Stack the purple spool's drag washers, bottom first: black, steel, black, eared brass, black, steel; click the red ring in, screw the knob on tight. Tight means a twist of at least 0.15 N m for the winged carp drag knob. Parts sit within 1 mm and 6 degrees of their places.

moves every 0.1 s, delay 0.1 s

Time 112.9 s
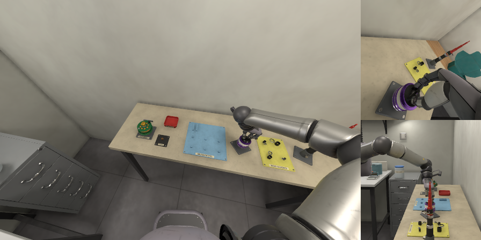C549 R583633333501600501598499478020t508523604i520553605m508559607r492533556e591559274

R497501495499518500500t508505500m497489497
Rt509505500m497488496
Rt510506500m497487495
Rt511506499m496485494
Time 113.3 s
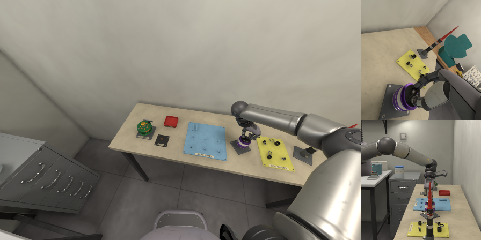C549 R583633333501600501595499470020t508523604i520553605m508559608r492533556e589560276

Rt512503499i500504500m495488494
Rt512502499m495487493
Rt512502499
Rm496487493
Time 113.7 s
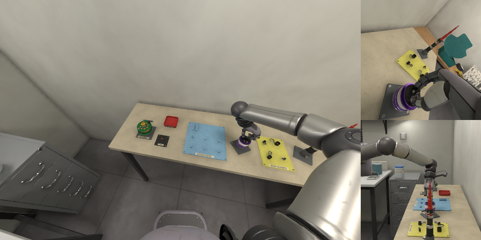C549 R583633333501600501595499470022t510522604i520556605m506559606r492533556e589560276

Rt512501500i500502500m496489493
R497495495t512500500
R497488495t512498500i500504500m497490493
R497477499t509493500i500508500m498498496
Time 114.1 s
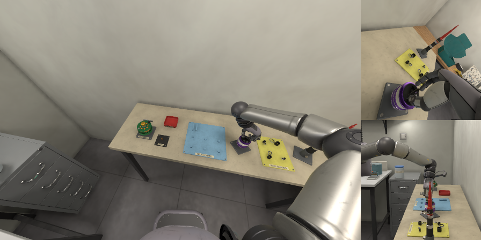C549 R583632332501600500595499469020t520521604i520558605m502550600r492533556e589559277

R499468501t497495501i500503500m501508504
R499458500t492488501i500510500m502519506
R499452499t491491500m502517505e498478490
R499454499m503512502e495475491
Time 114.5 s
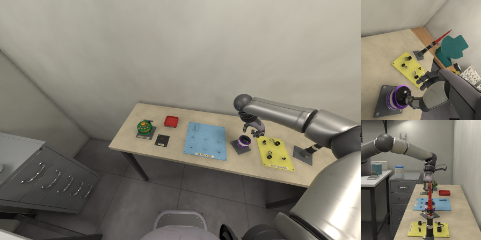C549 R583620332501600500595499469043t516511605i520568606m503566605r492533556e589554274

R499461499m502505500e493475493
R499475499e494482495
R499487499t499499500
R499495500
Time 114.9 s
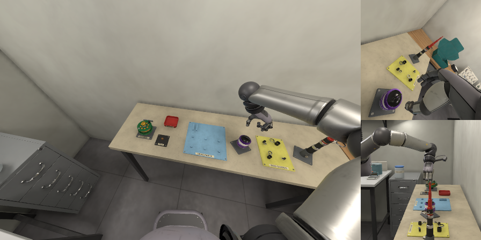C549 R583610332501600500595499469049t513508604i520570606m505570605r492533556e587547272

hold
hold
hold
hold
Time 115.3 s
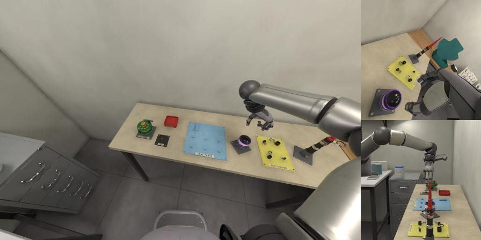C549 R583609332501600500595499469050t513508604i520570606m505571605r492533556e587547272

hold
hold
hold
hold
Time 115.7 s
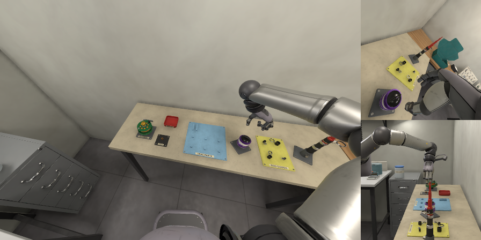C549 R583609332501600500595499469050t513508604i520570606m505571605r492533556e587547272

hold
hold
hold
hold
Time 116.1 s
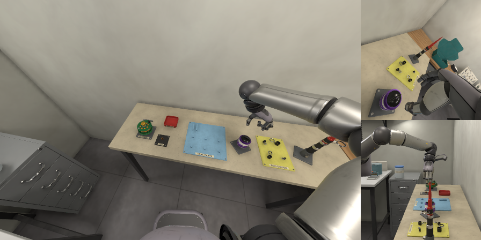C549 R583609332501600500595499469050t513508604i520570606m505571605r492533556e587547272

done
